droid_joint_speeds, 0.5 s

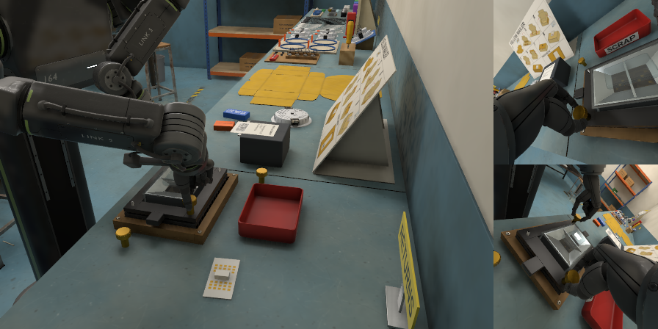R joints 87 31 -102 66 131 -76 -94, 541 -125 77, 0 0 -100, -49 87 0, 11, tips 12 24 104, 13 57 105, 6 38 53, -8 36 47, -18 35 42. L joints 115 -5 -126 118 85 -82 163, 380 14 77, -1 1 -100, -70 -72 0, 12, tips 13 -22 104, 12 -56 106, 5 -38 53, -9 -36 47, -18 -36 43. Torso joints 662. Base. Camera 929 -600 473, -43 77 -47, 87 49 -1

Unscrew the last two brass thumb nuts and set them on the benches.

[0.34, 0.39, -0.47, 0.86, -0.42, 1.28, 1.80, 0.78, -0.002, -0.020, 0.002, -0.001, 0.024, 0.004, 0.000, -0.001, 0.003, 0.000, 0.001, 0.002, 0.000, -0.001, 0.002, 0.09, 0.35, -0.20, 0.48, -1.13, 0.50, -0.87, 0.77, -0.002, 0.021, 0.002, -0.003, -0.025, 0.003, 0.000, 0.000, 0.000, 0.000, 0.000, 0.000, 0.000, 0.001, 0.002, 0.000, 0.000, 0.000, 0.000]
